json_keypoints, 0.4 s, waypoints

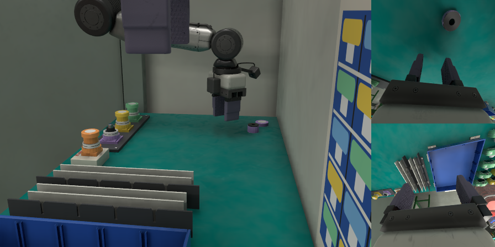R 385 -229 280, 0 0 -100, 0 -100 0, 94. L 423 320 55, 0 0 -100, 59 -81 0, 42. Base. Camera 467 -595 302, -15 95 -29, 99 16 -1
{"right": {"points": [384.7, -228.7, 400.2, 384.8, -171.8, 280.2, 384.8, -285.8, 280.3]}, "left": {"points": [423.0, 320.5, 175.3, 440.9, 295.2, 55.3, 404.1, 345.6, 55.4]}, "base": [0.0, 0.0, 0.000]}

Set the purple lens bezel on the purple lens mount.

{"right": {"points": [385.1, -228.7, 400.3, 385.1, -171.7, 280.3, 385.1, -285.7, 280.3]}, "left": {"points": [488.1, 347.5, 163.7, 505.3, 321.8, 43.6, 471.0, 373.9, 43.8]}, "base": [-0.1, 0.0, 0.000]}
